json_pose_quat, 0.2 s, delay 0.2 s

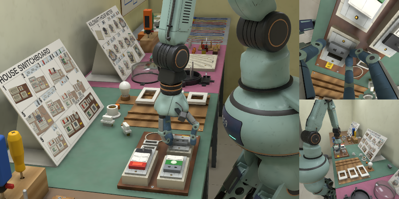R 289 100 57, -1 -3 -100, 90 -44 1, 37, tips 0 -61 146, 9 3 147, -7 4 147. Base. Camera 548 1079 611, -18 -90 -39, -98 21 -3
{"arm": {"position": [0.289, 0.100, 0.057], "rotation": [0.010, 0.848, 0.530, -0.010], "gripper": 0.037, "thumb": [0.000, -0.061, 0.146], "index": [0.009, 0.003, 0.147], "middle": [-0.007, 0.004, 0.147]}, "base": [0.000, 0.000, 0.000]}

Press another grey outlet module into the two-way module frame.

{"arm": {"position": [0.292, 0.098, 0.069], "rotation": [0.009, 0.848, 0.529, -0.011], "index": [0.006, 0.006, 0.147], "middle": [-0.009, 0.004, 0.146]}}
